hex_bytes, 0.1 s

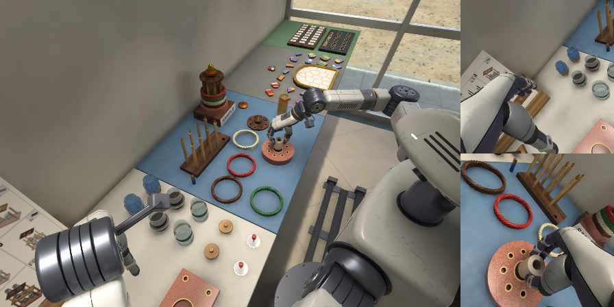R 182 713 715, 0 100 -2, -99 1 14, 28, tips 15 23 124, 24 66 126, 6 65 125, -10 43 56, -22 42 51. L -230 462 180, 0 100 0, 68 0 -73, 96, tips 15 12 123, 21 -106 124, 4 -106 125, -13 -107 122, -28 -104 102. Base. Camera 792, -2 74 67, 100 3 0

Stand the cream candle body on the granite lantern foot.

7F97FD820800800800DCD800800800800800800800800800800800800800800800800800800800800800000800800800800800800800800800800800800800800800800800800
